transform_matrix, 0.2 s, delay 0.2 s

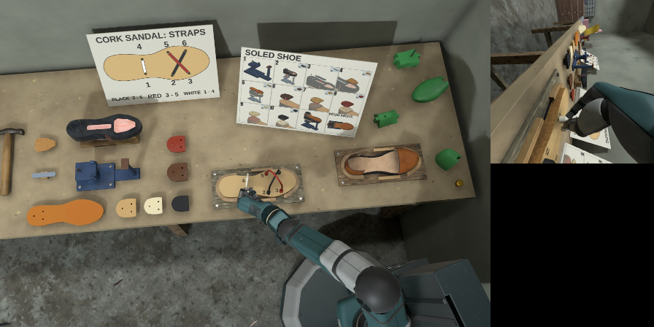R 268 -527 60, -22 -69 -69, 88 -45 17, 0, tips 12 39 124, 16 55 125, 7 45 63. Base. Camera 394 -233 1482, -10 -26 -96, -93 36 0
matrix: 0.431 0.876 -0.218 0.268 0.568 -0.451 -0.688 -0.527 -0.701 0.173 -0.692 0.060; gripper: 0.000; thumb: 0.012 0.039 0.124; index: 0.016 0.055 0.125; middle: 0.007 0.045 0.063
base: 0.000 0.000 0.000

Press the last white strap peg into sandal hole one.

matrix: 0.516 0.838 -0.180 0.268 0.521 -0.473 -0.710 -0.527 -0.680 0.273 -0.681 0.045; thumb: 0.020 0.072 0.107; index: 0.023 0.023 0.107; middle: 0.007 0.044 0.063
base: 0.000 0.000 -0.001
